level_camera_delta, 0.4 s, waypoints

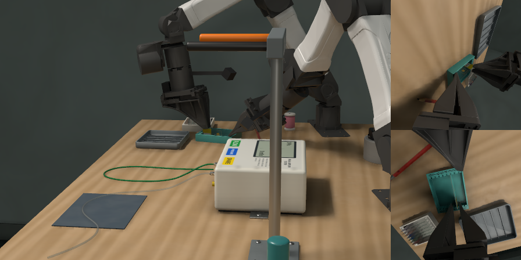R 21 345 1531, 16 99 -5, -38 1 -93, 14. L 83 357 1481, -59 61 52, -49 -79 37, 0. Camera 1184, 0 23 97, 100 1 0

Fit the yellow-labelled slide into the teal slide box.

R498493500500500500500 L500500500500500500500
